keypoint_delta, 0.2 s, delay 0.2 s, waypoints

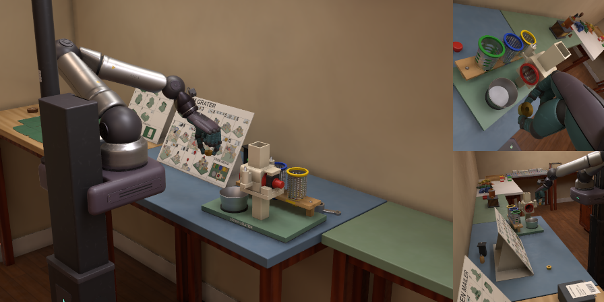R -58 657 1916, -1 100 0, 96 0 -29, 11, tips 14 29 124, 15 64 125, 7 45 63, -10 43 56, -22 42 51. Base. Camera 1759, 0 32 95, 100 0 0

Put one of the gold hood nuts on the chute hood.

R579473418514500500488499495t500513496i502487496m500500500r500500500l501499501 B500500500
